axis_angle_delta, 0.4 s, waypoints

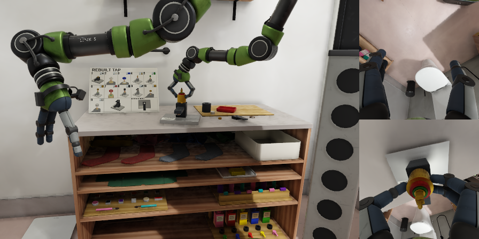R 633 -196 124, -1 0 -100, -93 -36 1, 39, tips 0 -28 129, 12 27 130, -12 28 131. L 443 593 129, 0 0 -100, -100 0 0, 126, tips 0 75 145, 12 -74 147, -12 -74 147. Base. Camera -142 906 344, 56 -79 -24, -81 -58 1

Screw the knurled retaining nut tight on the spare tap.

right position: 0.0 0.1 0.0; rotation: -0.03 -0.07 -1.00 6.5; gripper: 4.6; thumb: 0.0 -0.4 0.0; index: 0.0 0.4 0.0; middle: 0.0 0.4 0.0
left position: 0.0 0.0 0.0
base: 0.0 0.0 0.0
